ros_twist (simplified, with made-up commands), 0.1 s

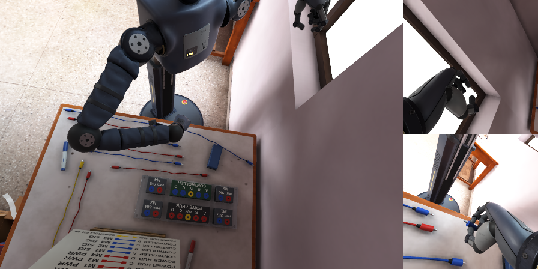R 256 -168 54, 0 0 -100, -53 85 0, 1, tips 17 36 105, 19 58 107, 6 45 63, -10 43 56, -22 42 51. L 386 212 587, 50 0 -87, -87 0 -50, 12, tips 17 -28 106, 17 -66 108, 6 -43 74, -10 -40 66, -21 -39 60. Base. Camera 552 -450 1044, -19 34 -92, 62 77 16

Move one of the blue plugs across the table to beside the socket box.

right_twist: {linear: {x: -0.037, y: -0.045, z: -0.110}, angular: {x: 0.00, y: 0.01, z: 0.14}}
right_gripper: {position: 0.000}
right_thumb: {thumb_x: 0.000, thumb_y: 0.000, thumb_z: 0.000}
right_index: {index_x: 0.000, index_y: 0.000, index_z: 0.000}
right_middle: {middle_x: 0.000, middle_y: 0.000, middle_z: 0.000}
right_ring: {ring_x: 0.000, ring_y: 0.000, ring_z: 0.000}
right_little: {little_x: 0.000, little_y: 0.000, little_z: 0.000}
left_twist: {linear: {x: 0.000, y: 0.000, z: 0.000}, angular: {x: 0.00, y: 0.00, z: 0.00}}
left_gripper: {position: 0.012}
left_thumb: {thumb_x: 0.000, thumb_y: 0.000, thumb_z: 0.000}
left_index: {index_x: 0.000, index_y: 0.000, index_z: 0.000}
left_middle: {middle_x: 0.000, middle_y: 0.000, middle_z: 0.000}
left_ring: {ring_x: 0.000, ring_y: 0.000, ring_z: 0.000}
left_little: {little_x: 0.000, little_y: 0.000, little_z: 0.000}
cmd_vel: {linear: {x: 0.000, y: 0.000}, angular: {z: 0.00}}
